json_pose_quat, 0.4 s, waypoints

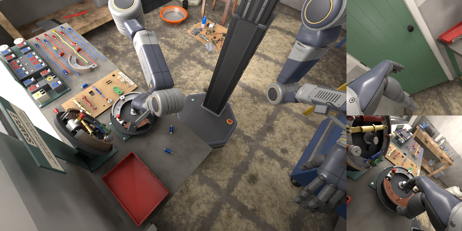R 517 -120 83, 0 0 -100, -14 -99 1, 45, tips 15 17 124, 23 77 126, 6 77 125, -10 40 66, -22 39 59. L 443 405 163, 29 0 -96, -96 0 -29, 96, tips 15 12 123, 21 -106 124, 4 -106 125, -13 -107 122, -28 -104 102. Base. Camera 700 138 640, -40 -27 -88, -59 81 2
{"right": {"position": [0.517, -0.120, 0.083], "rotation": [0.003, 0.998, -0.069, -0.002], "gripper": 0.045, "thumb": [0.015, 0.017, 0.124], "index": [0.023, 0.077, 0.126], "middle": [0.006, 0.077, 0.125], "ring": [-0.010, 0.040, 0.066], "little": [-0.022, 0.039, 0.059]}, "left": {"position": [0.443, 0.405, 0.163], "rotation": [0.104, -0.700, 0.698, -0.106], "gripper": 0.096, "thumb": [0.015, 0.012, 0.123], "index": [0.021, -0.106, 0.124], "middle": [0.004, -0.106, 0.125], "ring": [-0.013, -0.107, 0.122], "little": [-0.028, -0.104, 0.102]}, "base": [0.000, 0.000, 0.000]}

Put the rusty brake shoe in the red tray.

{"right": {"position": [0.517, -0.115, 0.058], "rotation": [0.001, 0.998, -0.068, -0.001], "middle": [0.006, 0.078, 0.125], "ring": [-0.010, 0.040, 0.065], "little": [-0.021, 0.040, 0.059]}, "left": {"position": [0.442, 0.405, 0.164], "rotation": [0.106, -0.700, 0.699, -0.104]}}
